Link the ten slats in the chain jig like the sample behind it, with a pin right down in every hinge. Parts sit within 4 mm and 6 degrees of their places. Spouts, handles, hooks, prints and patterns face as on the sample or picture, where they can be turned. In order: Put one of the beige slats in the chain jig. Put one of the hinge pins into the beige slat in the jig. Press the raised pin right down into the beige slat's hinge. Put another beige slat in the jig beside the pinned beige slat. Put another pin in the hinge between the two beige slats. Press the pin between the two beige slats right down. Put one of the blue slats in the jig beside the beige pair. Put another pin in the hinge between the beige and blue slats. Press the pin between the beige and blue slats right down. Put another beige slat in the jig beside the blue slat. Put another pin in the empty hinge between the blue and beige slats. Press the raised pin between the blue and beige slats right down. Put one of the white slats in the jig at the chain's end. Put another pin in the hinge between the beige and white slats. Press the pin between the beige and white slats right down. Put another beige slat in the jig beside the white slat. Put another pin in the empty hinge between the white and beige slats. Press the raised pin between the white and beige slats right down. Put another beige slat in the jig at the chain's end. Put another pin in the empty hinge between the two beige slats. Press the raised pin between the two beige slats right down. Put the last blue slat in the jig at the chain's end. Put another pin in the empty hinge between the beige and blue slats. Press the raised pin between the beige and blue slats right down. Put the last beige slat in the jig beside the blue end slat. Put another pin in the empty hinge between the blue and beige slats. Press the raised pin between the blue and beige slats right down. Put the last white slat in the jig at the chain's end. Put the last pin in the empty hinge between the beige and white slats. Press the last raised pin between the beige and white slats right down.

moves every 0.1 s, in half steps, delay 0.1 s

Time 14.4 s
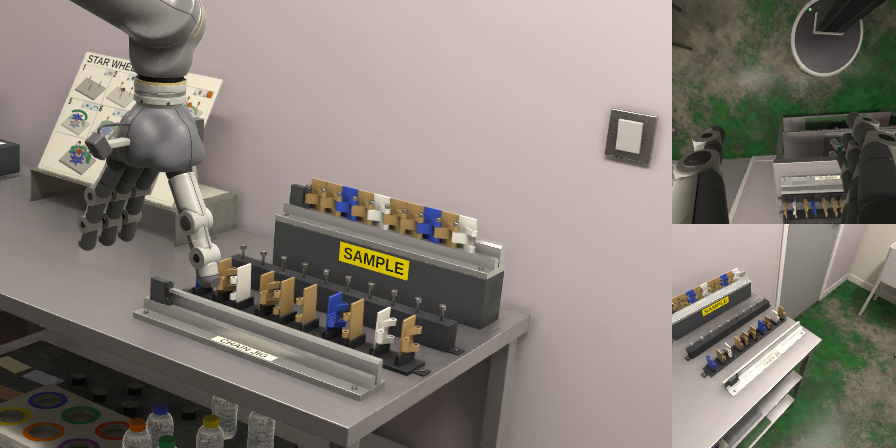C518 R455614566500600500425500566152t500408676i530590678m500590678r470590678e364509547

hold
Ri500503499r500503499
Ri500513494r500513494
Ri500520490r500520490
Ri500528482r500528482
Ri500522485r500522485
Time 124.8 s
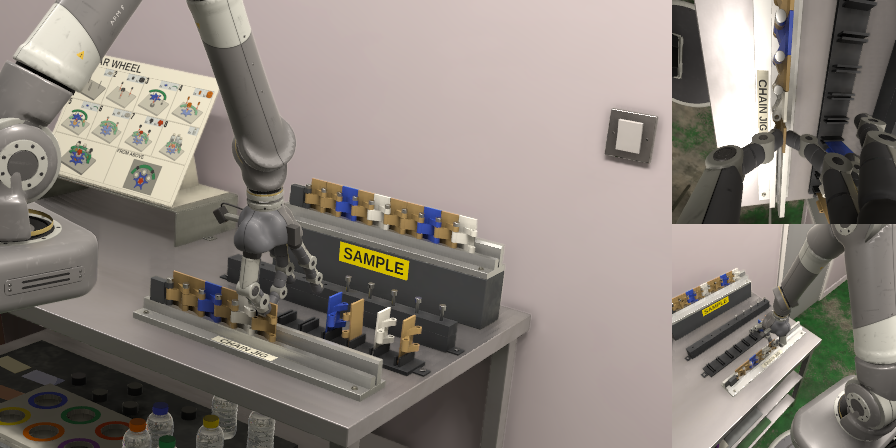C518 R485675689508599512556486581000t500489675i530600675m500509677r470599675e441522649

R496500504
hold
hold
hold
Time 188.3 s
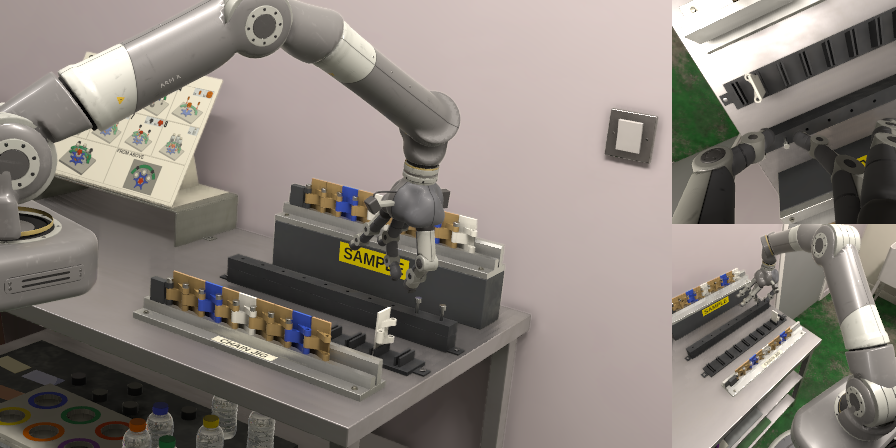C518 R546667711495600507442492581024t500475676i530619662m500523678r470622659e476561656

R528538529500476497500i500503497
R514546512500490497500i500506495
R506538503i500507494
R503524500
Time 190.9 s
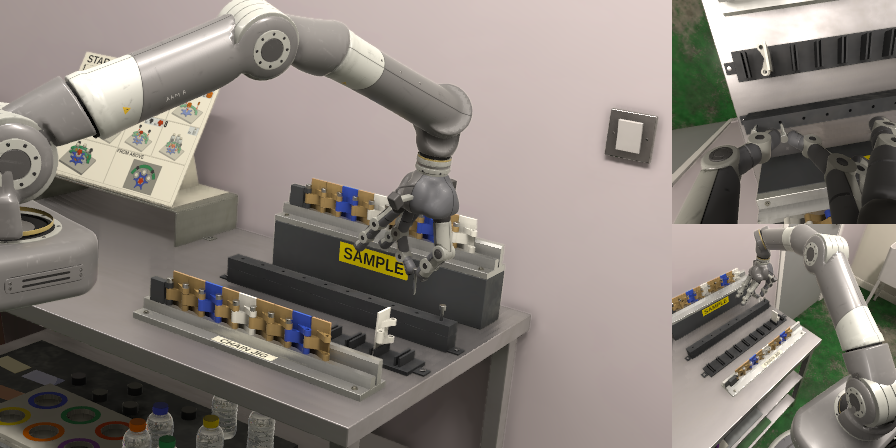C518 R546661713495600505431493572006t500484675i530610668m500514678r470606671e473554654

R424492435500506500500i500492505
R415494429500506503500i500492505e450418459
R411498427500506503500i500493504r500504497
R412498426499506501500
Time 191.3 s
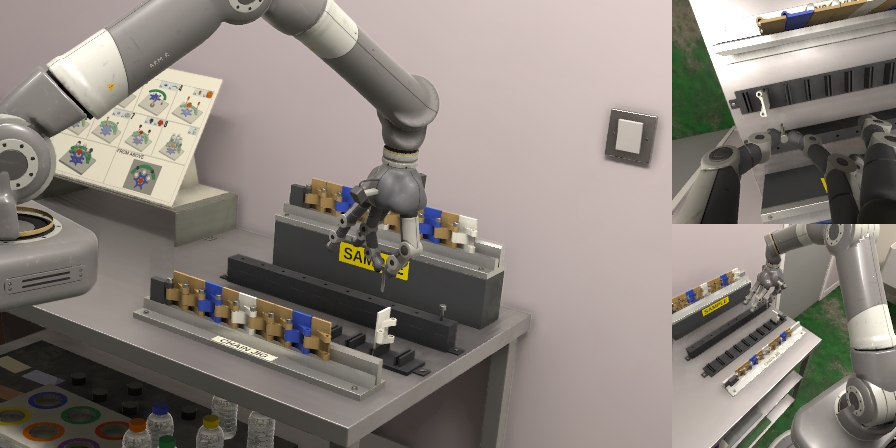C518 R529659698496600506435493575006t500484675i530601674m500514678r470604673e462535644

R412498426499506501500
R412498426499506501500
R425502433499506501500
R443508444
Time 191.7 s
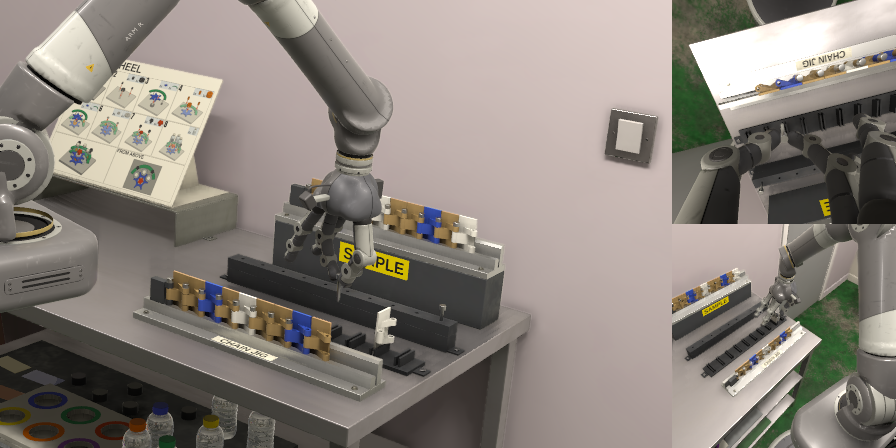C518 R510659682497600506439493579006t500484675i530598675m500514678r470602674e450523635

R465510461
R482508476
R493506490
R497502497
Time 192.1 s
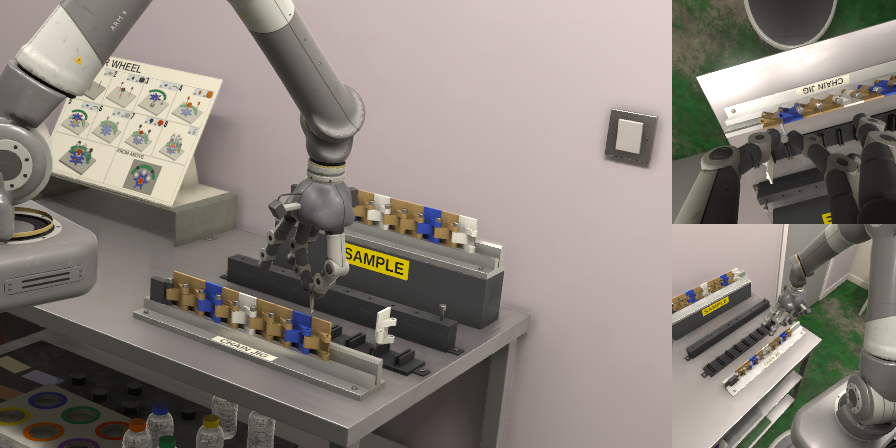C518 R503661674496600506439493579006t500484675i530598675m500514678r470602674e448521633

R500500500499500501500
hold
hold
R500506500501500501500
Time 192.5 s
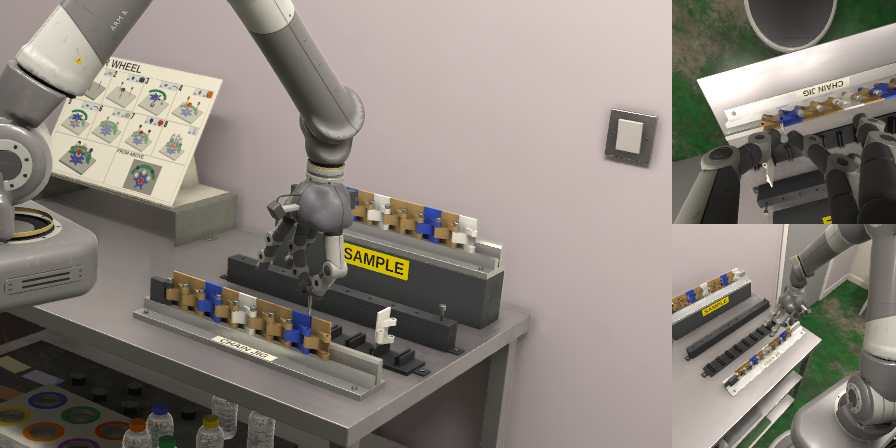C518 R503661674496600506439493579006t500484675i530598675m500514678r470602674e448521633

R499512499503500503500
R500520500
R500522500
R500520500
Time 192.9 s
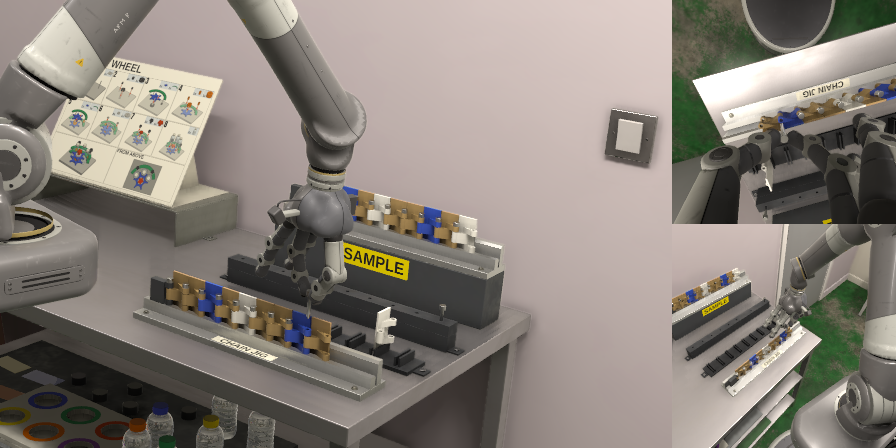C518 R503664674494600507439491579006t500484675i530598675m500514678r470602674e451523633

R500516500
R500512500
R500510500
R500508500
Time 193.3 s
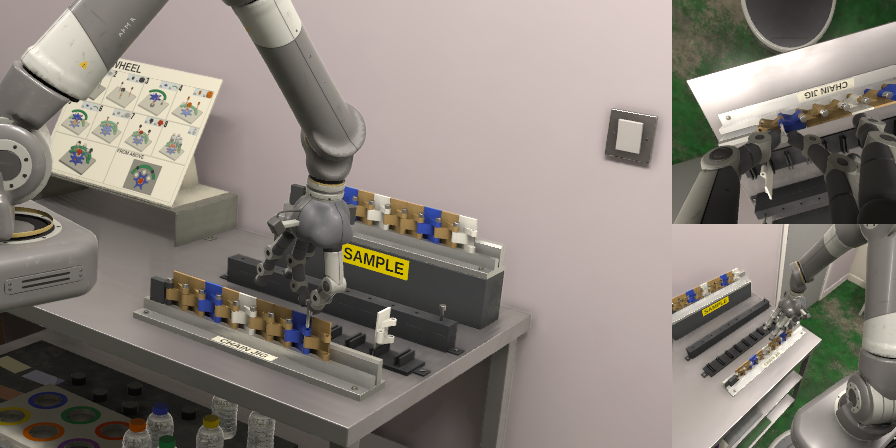C518 R503667674494600507439491579006t500484675i530598675m500514678r470602674e453524633

R500506500
hold
hold
hold
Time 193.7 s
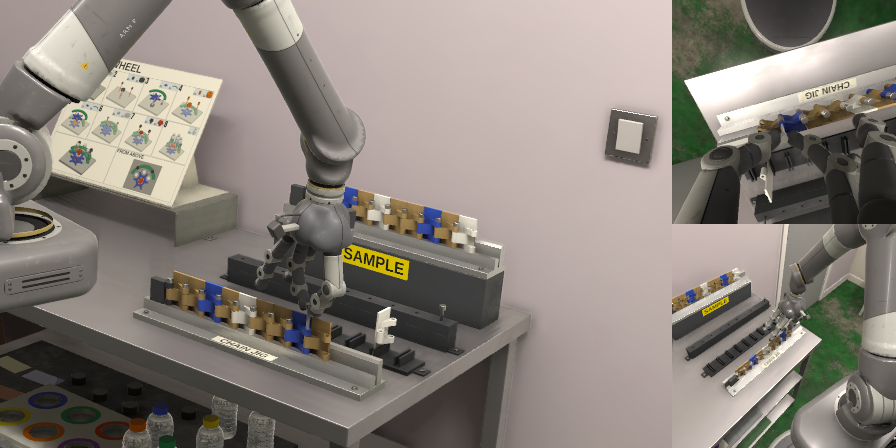C518 R503668674495600507439491579006t500484675i530598675m500514678r470602674e453524634

Rt500504498m500492497r500503498
Rt500501500m500499500r500501500
Rt500499500m500501500
R500498500t500497500m500503500
R500490497504500502500t500496500m500503500
R502480496507500504500i500502499m500503500
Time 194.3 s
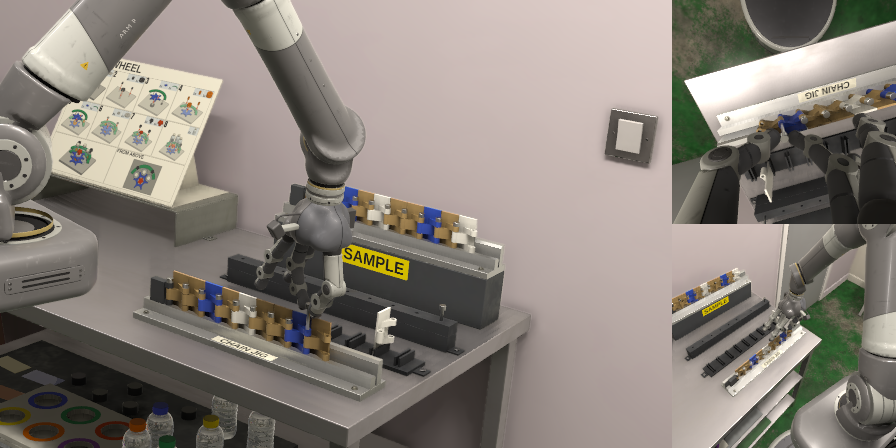C518 R503668674494600507439491579011t500482675i530598675m500516678r470602674e453524633

R506476489507500507500i500509495r500507495
R510478485507502507500i500516491r500513491
R510488482510502507500t500499500i500516490m500501500r500516488
R510498482510500507500i500513491r500514490
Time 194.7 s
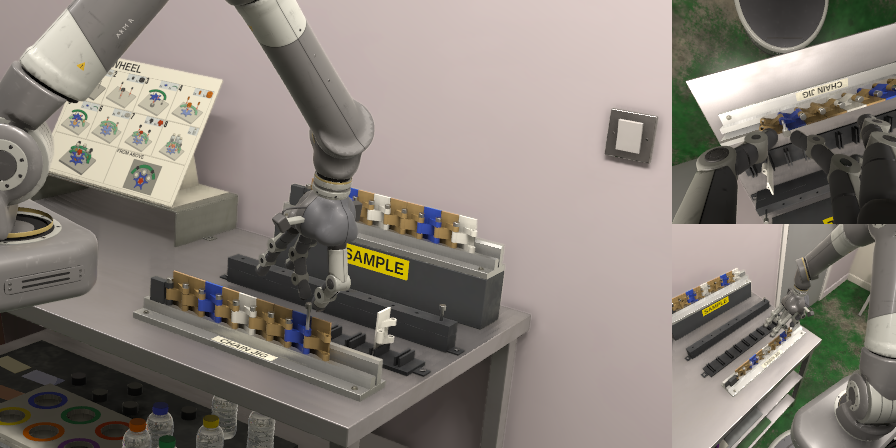C518 R504663672490599513441484579016t500479676i530610669m500519678r470610668e453523627

R506506489r500511491
R503512494i500505496
R499514499501500501500i500505496
R499516499i500505496r500502498
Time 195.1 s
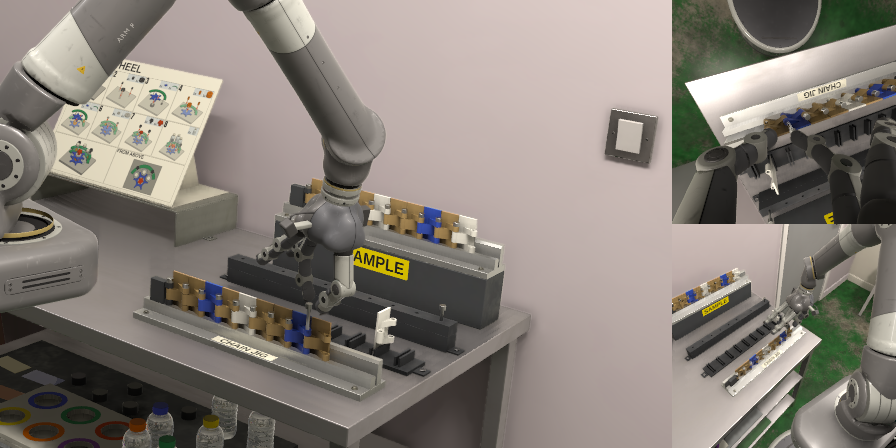C518 R505665669487598516441479578017t500479676i530618663m500519678r470623658e456525624

R499520496500500500500i500505496
R497528497i500504496
R496534498m500501501
R499536499
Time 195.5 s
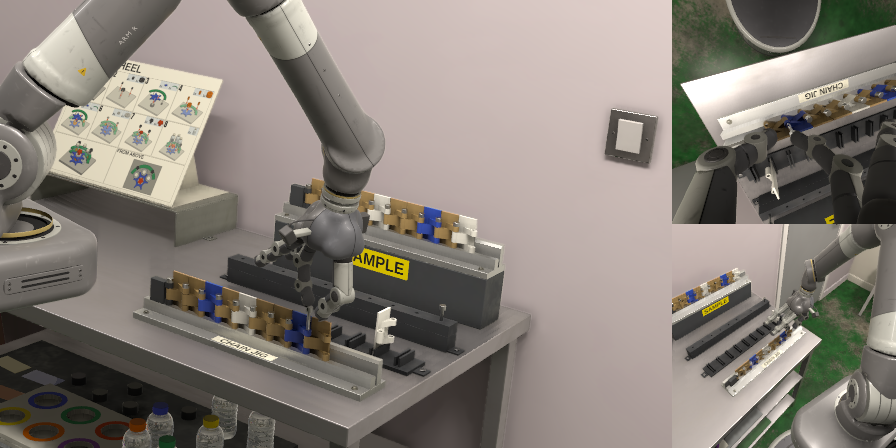C518 R505668669487598517441478578016t500479676i530623659m500518677r470624657e458527624

R499536499m500502502
R499536501m500503503
R497544500m500505505
R500538500m500506505
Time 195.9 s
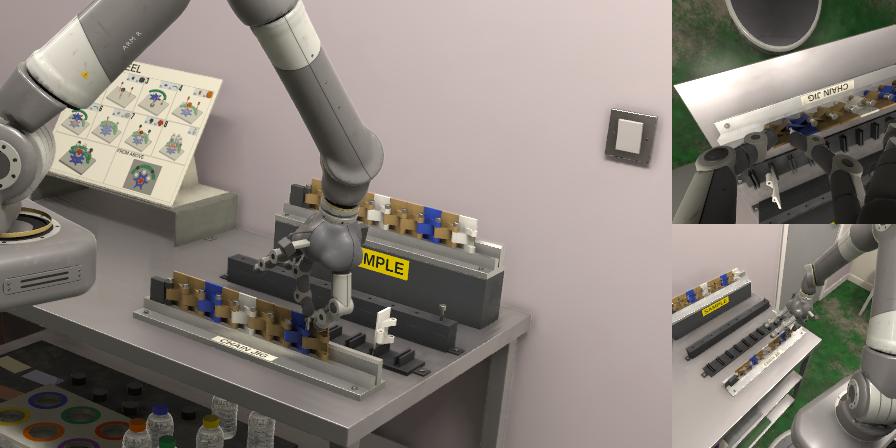C518 R505673669487598518441478578015t500479676i530624657m500517676r470624657e461530624

R499528499
R496526498m500506505
Rm500506505
Rm500507505
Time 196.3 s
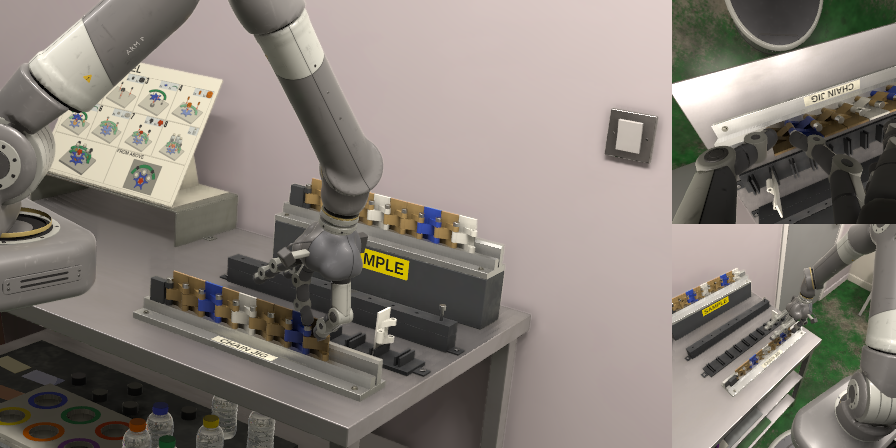C518 R505675669487597518441478578015t500479676i530624657m500517676r470624657e462530624

Rm500507506
Rm500508506
hold
R497514500m500508506
R497500500m500509506
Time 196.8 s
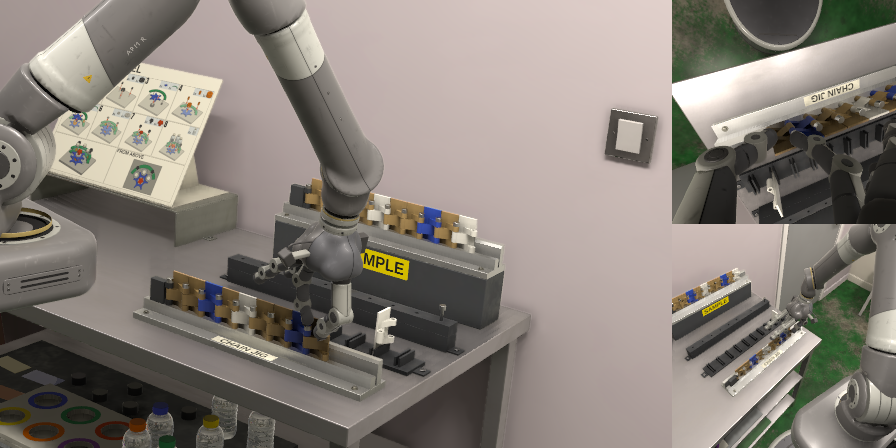C518 R505675669487597518441477578016t500479676i530624657m500518678r470624657e462530624

R497476503m500509505
R503452509496496498500
R522452520497492497500m500497498
R543472533497488497500m500494496
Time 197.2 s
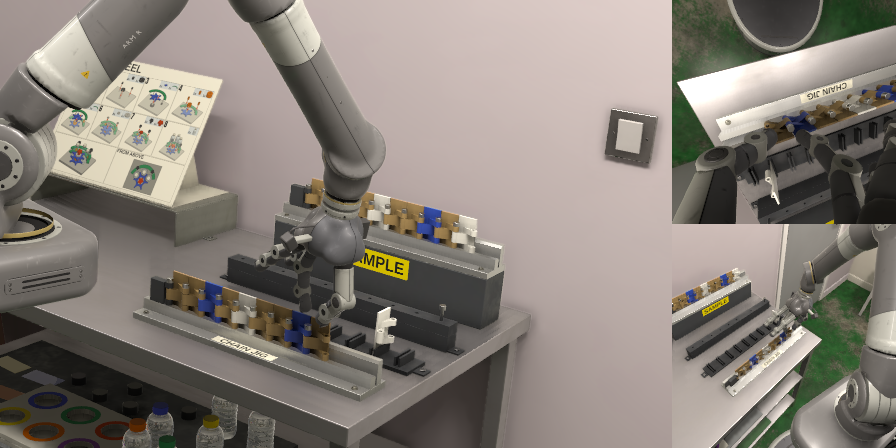C518 R507667671487598516439479576024t500479676i530624657m500526682r470624657e458527625

R564490549496480498500m500494496
R578498561496476498500
R582500565497474497500
R579504562499476496500
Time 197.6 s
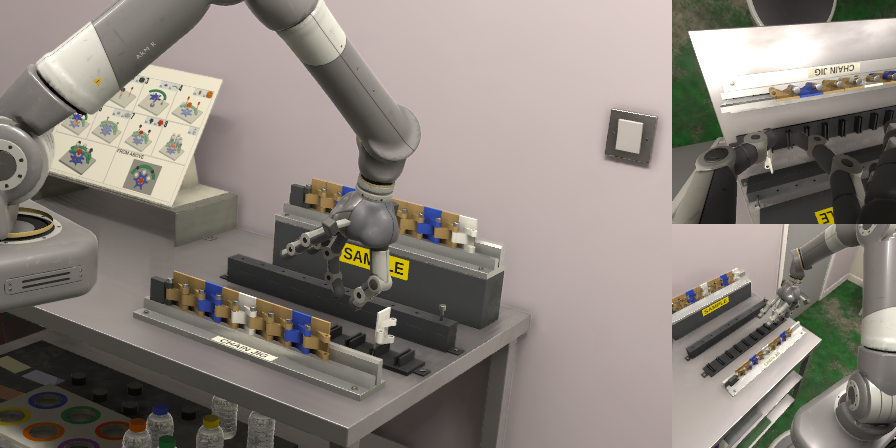C518 R523665683486598511426482565018t500479676i530624657m500520678r470624657e467537632

R565514551499480496500
R549526536499486496500
R528536520502492496500
R511540509
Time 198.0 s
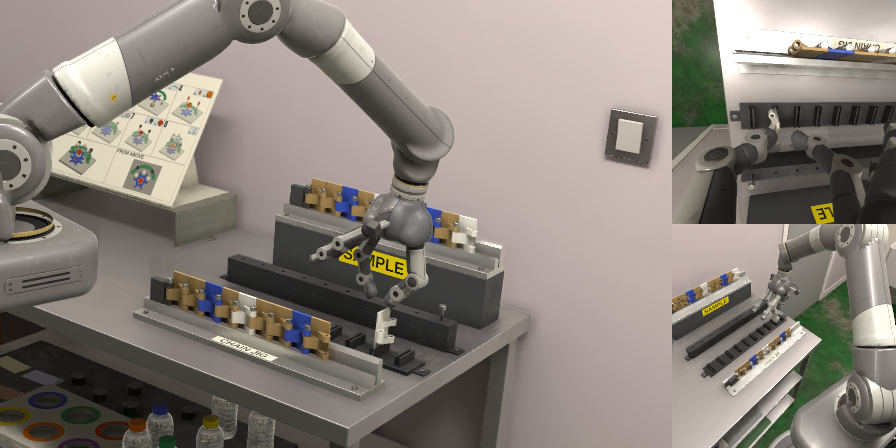C518 R534670692486599509419484556018t500479676i530624657m500520678r470624657e475548639

R503532500
R500520500
hold
hold
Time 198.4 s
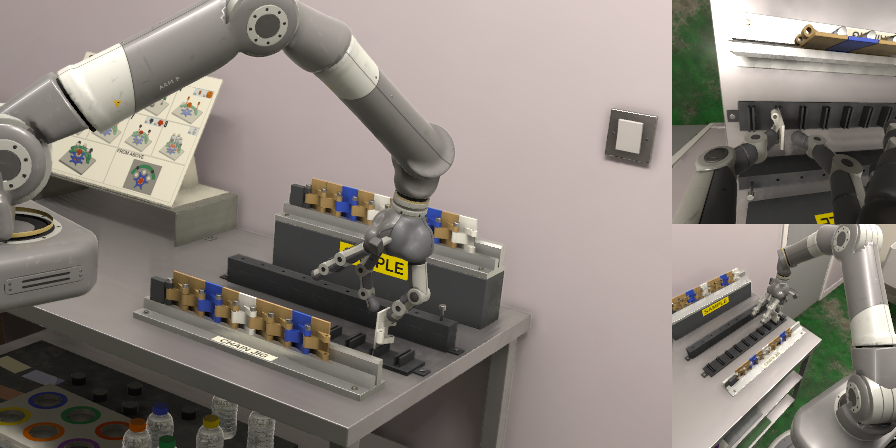C518 R534675692487599510419484556018t500479676i530624657m500520678r470624657e476551639

hold
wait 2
R501502499499498501500t500504500m500495500
R501502499497498500500
Rt500504500m500495500
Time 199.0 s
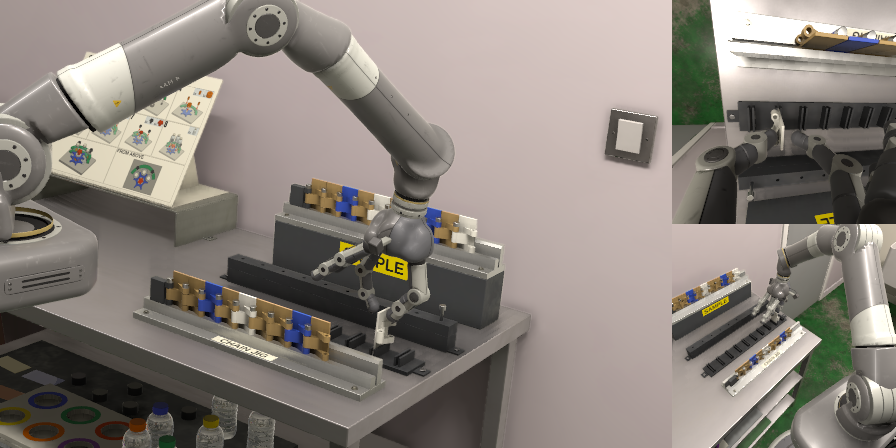C518 R535675692487599509418484556015t500480676i530624657m500518678r470624657e476551640

R497502500t500504500m500495500
R499504499t500504500m500495500
Rt500504500m500495500
R500502500t500504500m500495500
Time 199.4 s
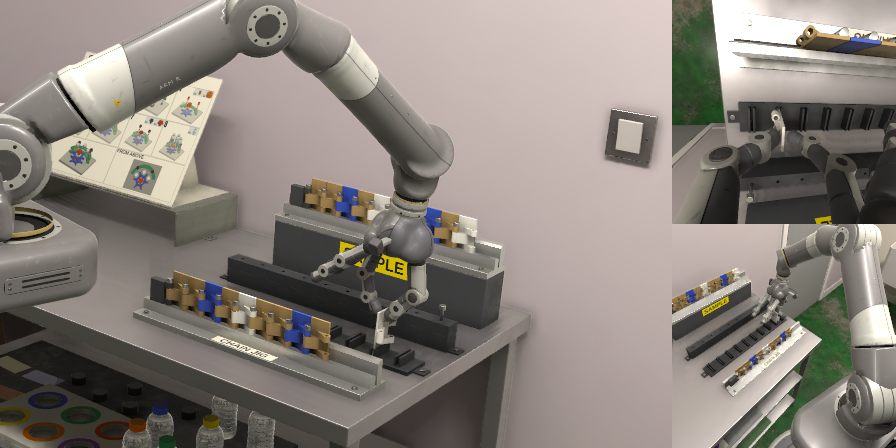C518 R535676692487599508418485556004t500485676i530624657m500512678r470624657e476551640

Rt500504500m500495500
R500494500t500503499i500499501m500493497r500499501
R500484500t500512494i500495505m500479489r500495505
R500462500t500520489i500493506m500467480r500493506
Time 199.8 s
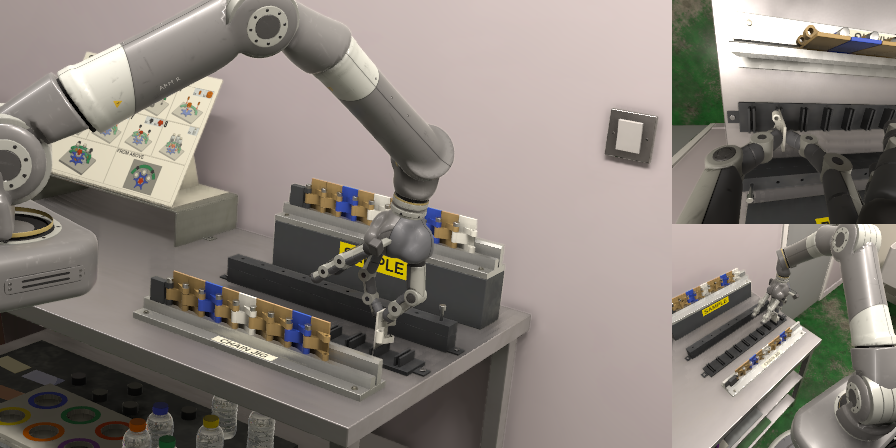C518 R535675692487599508418485556000t500487676i530624657m500510679r470624657e476550640

R496444496500504500500t500522488i500493506m500466479r500493506
R488444481500514500500t500522489i500492506m500465479r500492506
R477460467500528500500i500492506r500492506
R466476447500548500500i500492506r500492506e457442478
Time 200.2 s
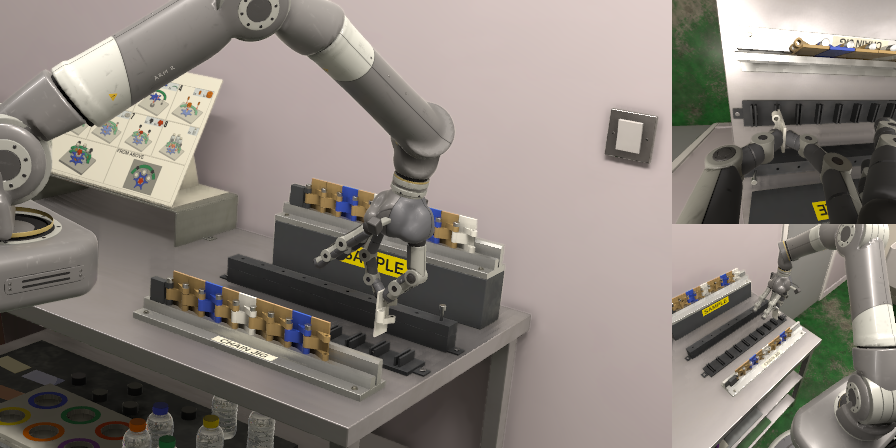C518 R533665689488599509423485562000t500488675i530615665m500509678r470615665e470541636

R459486437501564501500i500492505r500492505
R467494448501576501500i500492505r500492505
R482498464499582501500
R493500479499582501500i500494503r500494504
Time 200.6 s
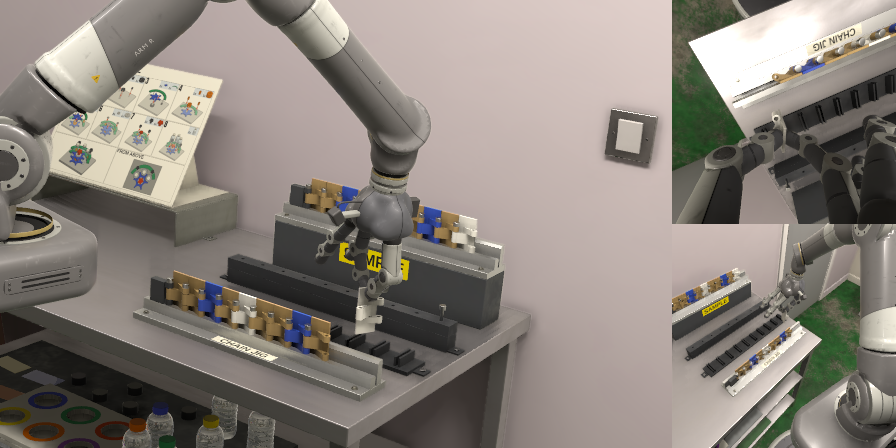C518 R526662677495599515463484592000t500488675i530606671m500509678r470606671e461530633

R498500483499584501500
R492500477499584501500i500496502r500497502
R487502469500580500500i500495502r500500499
R478502463499566499500
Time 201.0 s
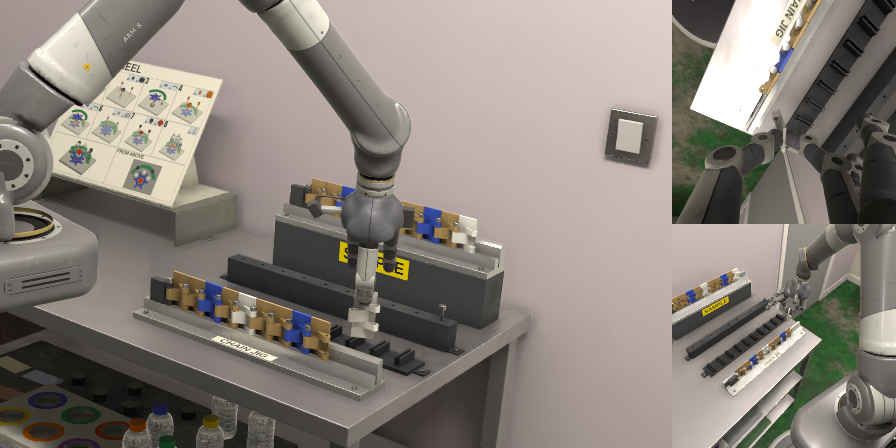C518 R524662673503599515526485595000t500488675i530600674m500509678r470601674e454526636

R471504458499550499500i500496502r500500499
R478504468500530500500i500497501r500496502
R486502483500514500500r500494503
R496502493499506501500
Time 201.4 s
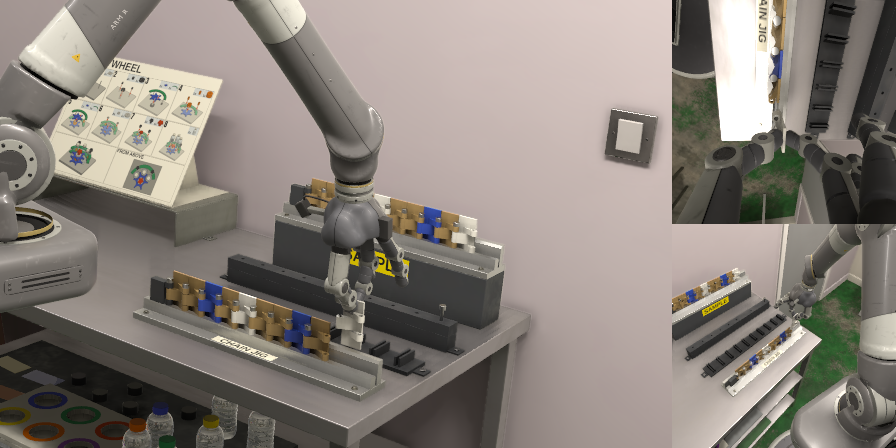C518 R520663665509599513555485582000t500488675i530595676m500509678r470599674e449522636

hold
hold
hold
hold
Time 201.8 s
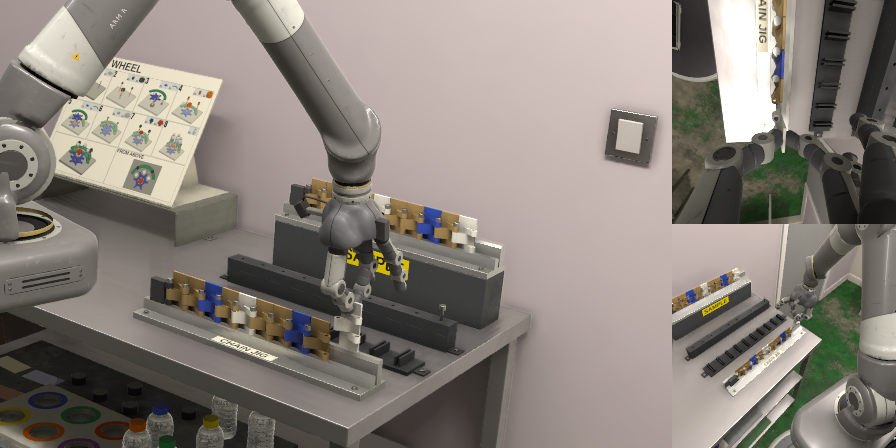C518 R519663665508599512557485581000t500488675i530594676m500509678r470596676e449522637

R499504501500498500500
R497510503
R497518503
R500522503
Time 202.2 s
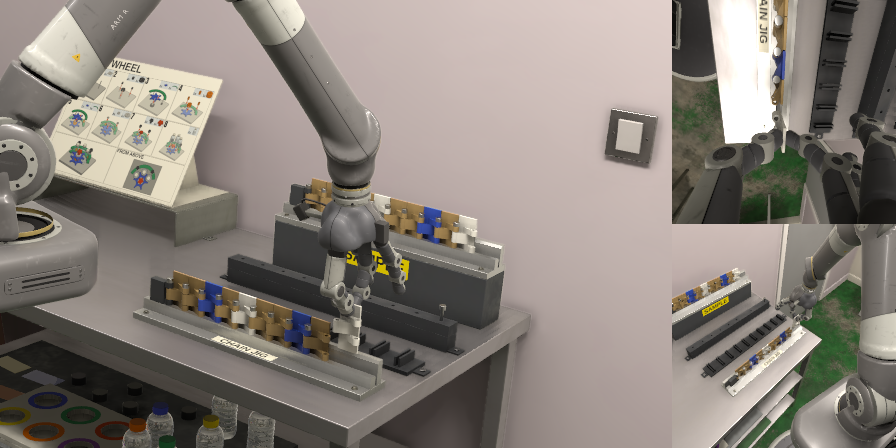C518 R519665665508599512556486582000t500488675i530594676m500509678r470596676e450523637

R501524501
R501522499
R499522499
R500522500
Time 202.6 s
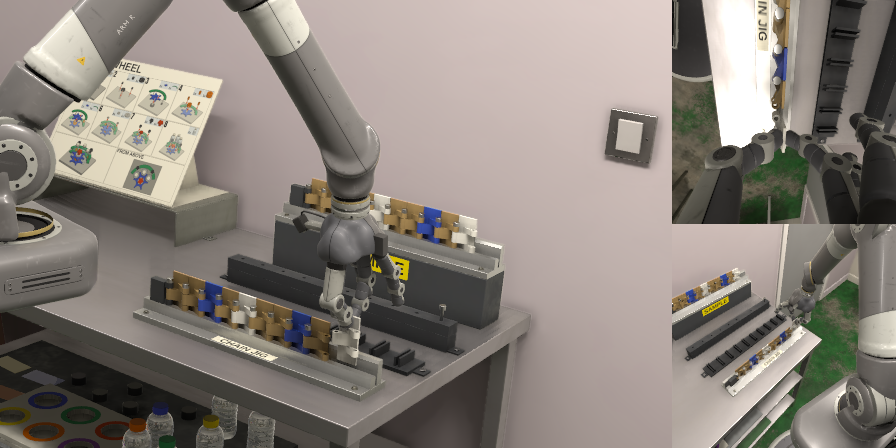C518 R519671665508599512556486582000t500488675i530594676m500509678r470596676e453526638

R500520500
R500518500
R499514501
R499510501
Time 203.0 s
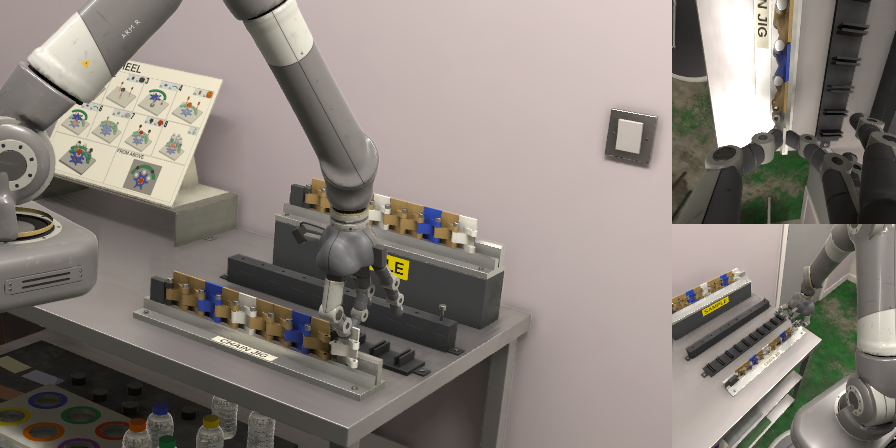C518 R519675665508599512556486582000t500488675i530594676m500509678r470596676e456528639

R494506503
R493502504
R490502507
R489502508
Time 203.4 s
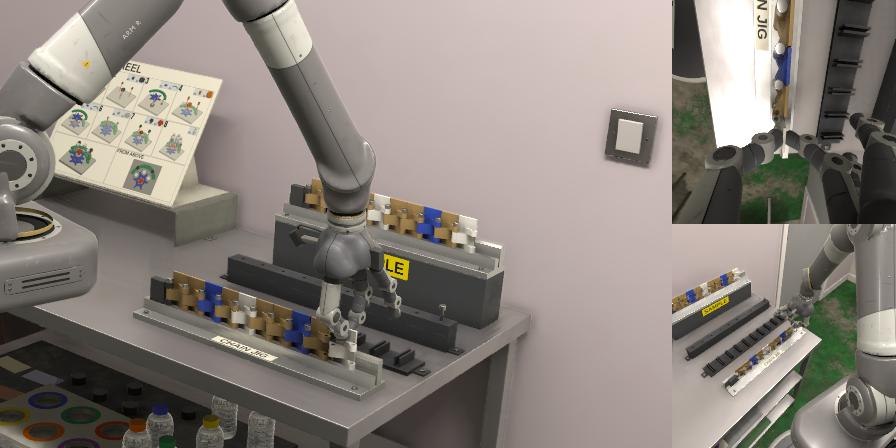C518 R518675666508599512556485582000t500488675i530594676m500509678r470596676e456528639

R489500508
R491500505
R493500504
R494500503
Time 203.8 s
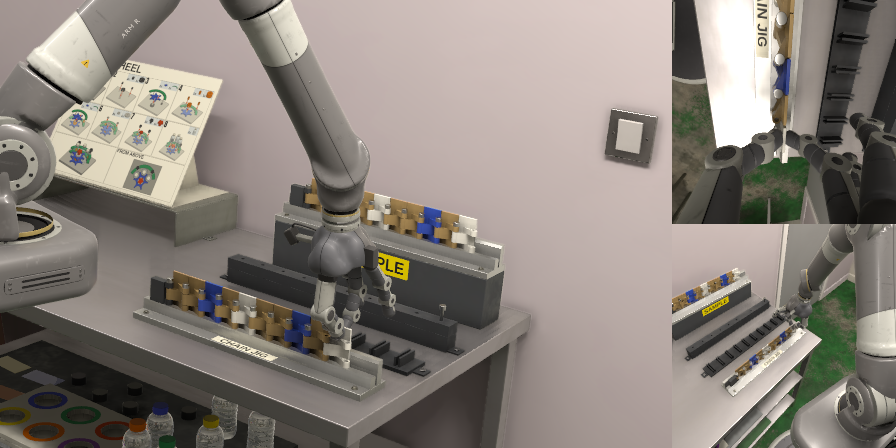C518 R516675667508599512556485582000t500488675i530594676m500509678r470596676e455527640

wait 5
R500502500t500511495m500481491
Rt500499500m500499500
R500500500t500498500m500501500
R500498500499500501500t500497500m500502500
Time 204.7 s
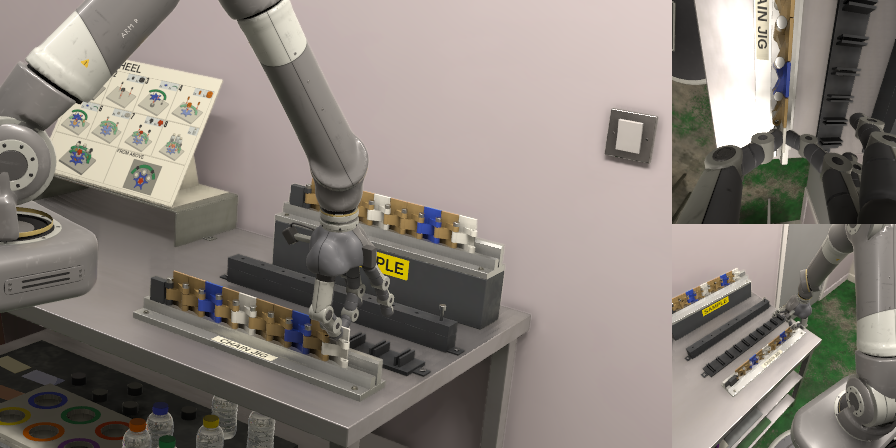C518 R515675668508599512556485582000t500487675i530594676m500510678r470596676e454527640

R500486500t500497500m500503499
R501472501t500492500i500509496m500509499r500508496
R506456506500494500500t500489501i500519490m500512500r500517491
R512450513500488500500t500492501i500520489r500519489
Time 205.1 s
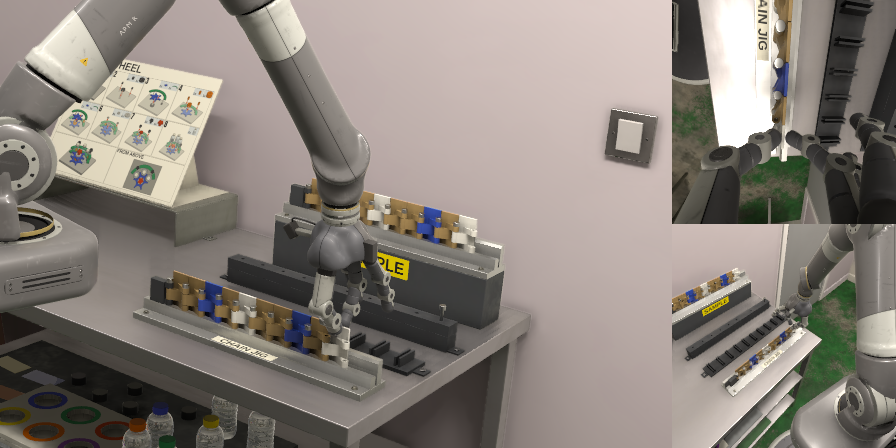C518 R515671668508599512555486582010t500482675i530599674m500515677r470599674e451525639

R533466529500474500500i500518488m500505501r500515490
R551488545499458501500t500498500i500513490r500510492
R567502558496444501500i500509492r500509492
R575504567496438501500r500508494e557556525
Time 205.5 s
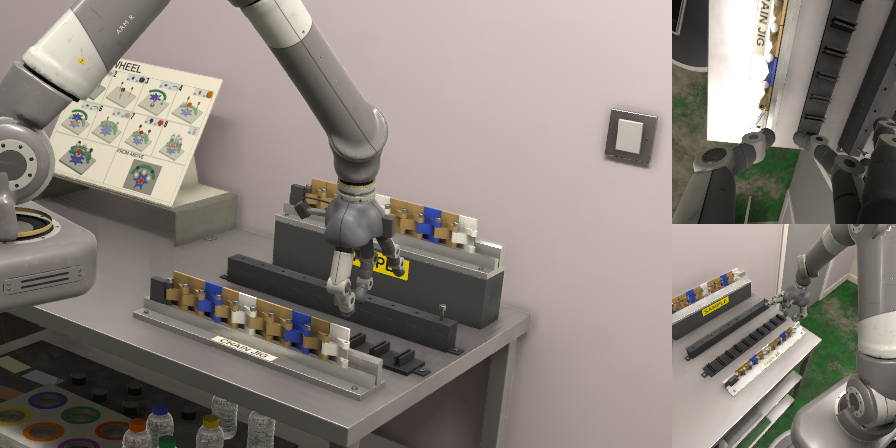C518 R524665675504599512533487593024t500476676i530620661m500523678r470618663e457529640

R576502571497436500500i500503497
R576502571499436499500
R578504567499436499500
R575502567499438499500r500501499
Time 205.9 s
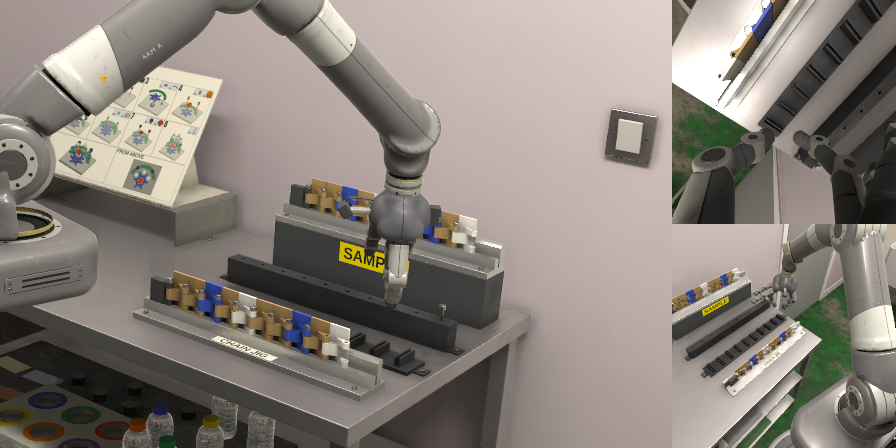C518 R540666691498599510485490598024t500475676i530624657m500523678r470624658e470545646

R569502564499442499500
R564502558500448497500
R556506549499454496500
R547518543499460496500
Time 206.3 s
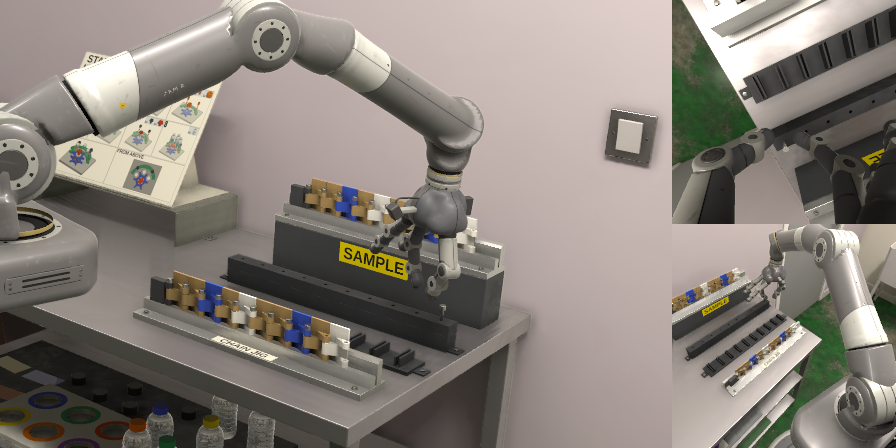C518 R555666704494600507445491583024t500475676i530624657m500523678r470625657e479566654

R536532535500472497500
R521546519501486499500
R508544506501494499500
R503530500
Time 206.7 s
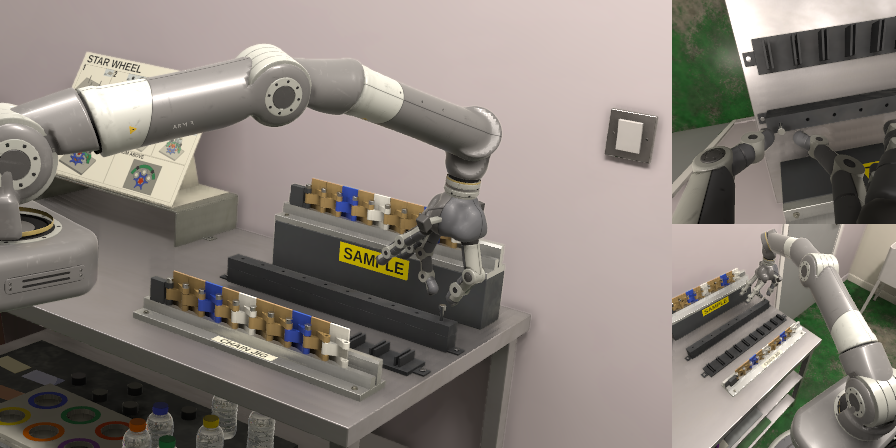C518 R561675709494600505431492572024t500475676i530624657m500523678r470625657e483582658

R503514500
hold
hold
hold
